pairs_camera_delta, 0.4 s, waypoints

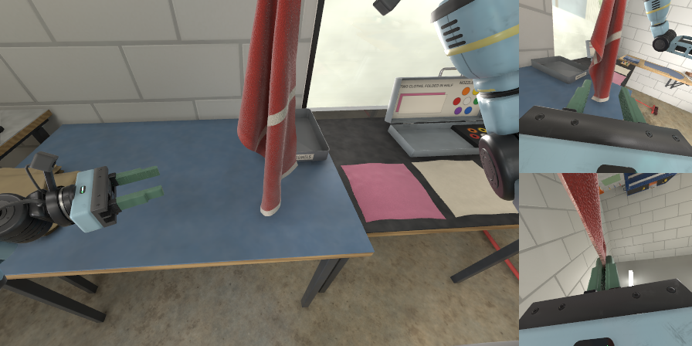R 39 -309 258, -98 -6 17, -17 69 -71, 4. L -206 17 411, 89 -28 35, 45 62 -64, 50. Base. Head -4 45. Camera 1336, 0 -71 -71

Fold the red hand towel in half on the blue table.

R: position x=+0 y=-1 z=-3 rotation rx=+11.6 ry=-0.2 rz=-2.1 grip=+2 | L: position x=+0 y=-7 z=-5 rotation rx=-0.1 ry=-0.4 rz=+0.5 | base forward=+0 left=+0 turn_left=+0.0
